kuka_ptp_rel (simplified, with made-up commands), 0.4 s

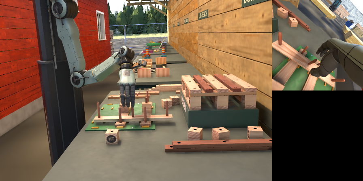R joints -30 4 118 -34 -103 53, 514 130 123, -1 0 -100, 80 -60 -1, 67, tips 19 13 148, 27 99 150, 5 99 150, -16 100 145. Torso joints 717. Base. Camera 1533 -559 459, -80 56 -22, 59 81 -5

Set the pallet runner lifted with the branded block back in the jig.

PTP_REL {A1 -0.22, A2 -1.22, A3 -5.68, A4 0.50, A5 5.61, A6 4.02}
GRIP(67.2)
